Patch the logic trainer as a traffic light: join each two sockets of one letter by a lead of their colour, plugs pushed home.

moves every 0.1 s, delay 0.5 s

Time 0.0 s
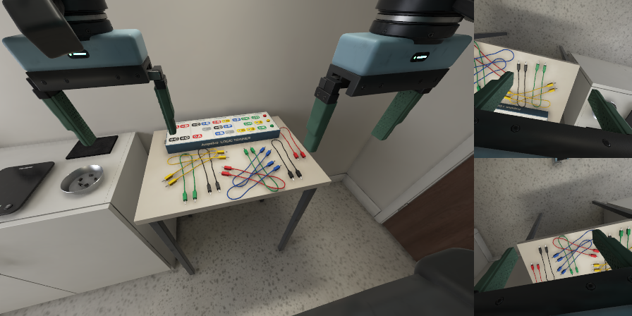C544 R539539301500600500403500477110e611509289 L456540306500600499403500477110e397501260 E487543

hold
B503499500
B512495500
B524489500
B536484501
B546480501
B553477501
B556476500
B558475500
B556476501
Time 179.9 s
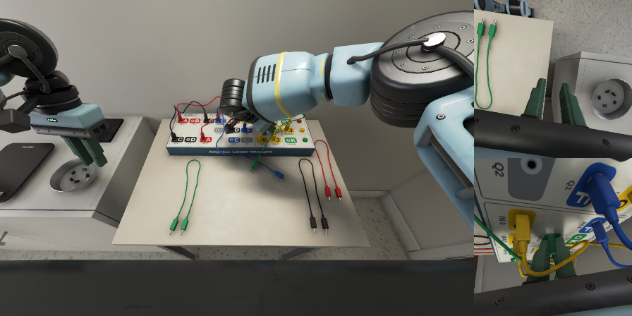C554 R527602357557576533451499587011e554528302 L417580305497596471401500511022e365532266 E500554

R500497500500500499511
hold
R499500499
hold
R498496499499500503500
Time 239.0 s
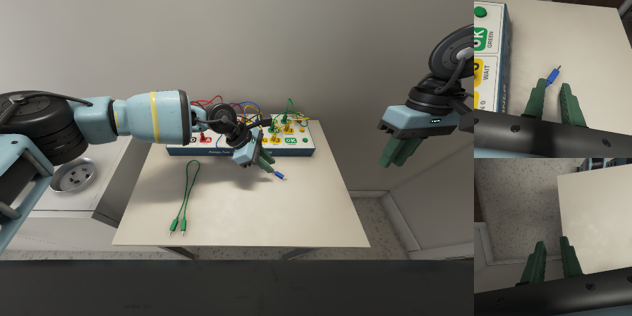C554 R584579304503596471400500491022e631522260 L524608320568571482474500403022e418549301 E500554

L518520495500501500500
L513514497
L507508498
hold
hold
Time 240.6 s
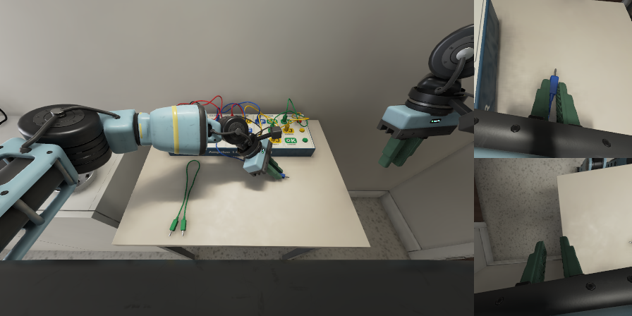C554 R584579304503596471400500491022e631522260 L531616318568571480471500404011e426555302 E500554

L495477503506512513500
L493478504507513513500e521470498
L492479505507513513500e518473496
L489480506508512512500e516478497
L488482507508512511500e513480497
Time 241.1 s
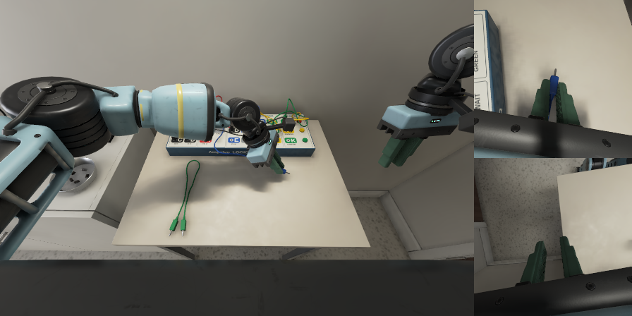C554 R584579304503596471400500491022e631522260 L530608319553582479462501408011e432543303 E500554

L486484508509513511500e511479495
L485485509510513511500
L484488509510512510500
L483488510510512510500
L481491510511512510500
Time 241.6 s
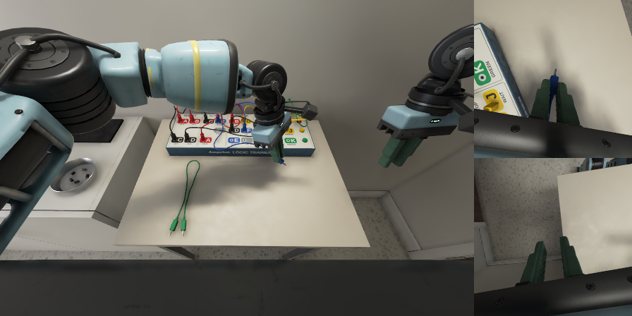C554 R584580304503596471400500491022e631522260 L526596321527594481441500419011e441529302 E500554

L481492511512513509500
L481492511512513508500
L481492511512512507500
L481493511512512507500
L481494511512512507500
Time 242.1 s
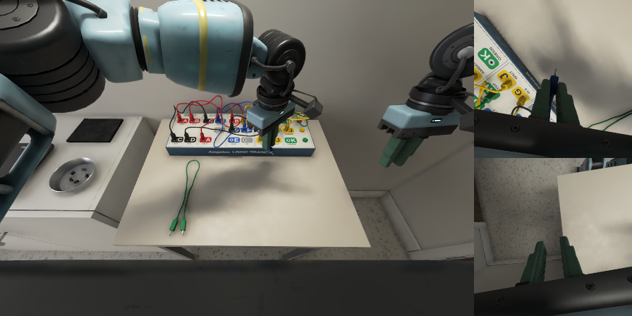C554 R584579304503596471400500491022e631521260 L518588326505600495424500435011e445519299 E500554

L481495511513512506500
L480496512513512505500
L480499512513512504500
L481504511514513504500e485489495
L484509510514513503500e488492496
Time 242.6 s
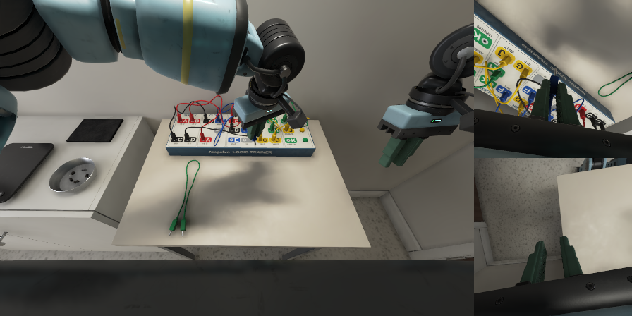C554 R584579304503596471400500491022e631521260 L507584332492598518411500455011e442510297 E500554

L487514508514512502500
L491520505514512502500e491507503
L495522503514512501500e490518508
L498523501512509501500e494521509
L500520500509505500500
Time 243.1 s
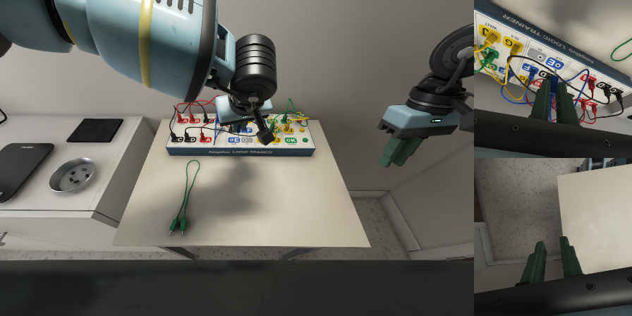C554 R584579304503596471400500491022e631521260 L497583338490589544403500478011e434504294 E500554

L501513500505502500500
hold
hold
hold
L500501506
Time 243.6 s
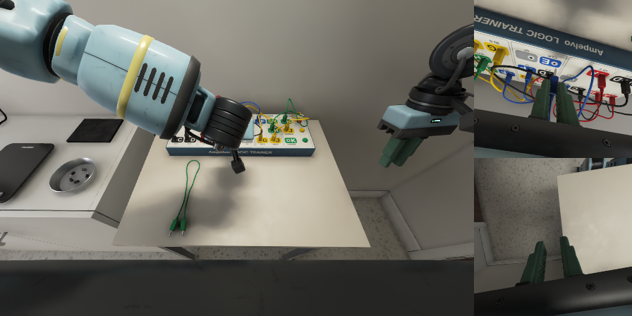C554 R584579304503596471400500491022e631521260 L492593341499575566400500499011e429509297 E500554

L500501512
L500502514
L500502513
L500501508
L500500503
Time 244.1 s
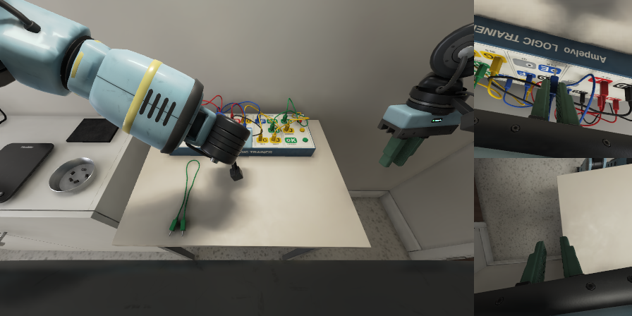C554 R584579304503596471400500491022e631521260 L492596341500572569400500501011e430511298 E500554

hold
hold
hold
hold
L501501499
